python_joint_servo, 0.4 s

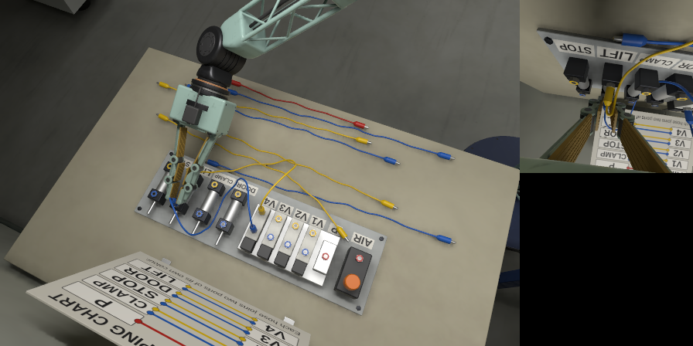R joints -22 74 54 77 57 61, 989 681 74, -1 88 -48, -100 -2 -1, 17. Torso joints 145. Camera 647 814 839, 22 -31 -92, -90 -43 -8
arm.servo_j([-0.380, 1.294, 0.934, 1.348, 1.000, 1.060])
arm.gripper.move(0.017)
torso.move(0.145)

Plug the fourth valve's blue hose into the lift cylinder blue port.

arm.servo_j([-0.379, 1.295, 0.933, 1.350, 1.000, 1.059])
arm.gripper.move(0.027)
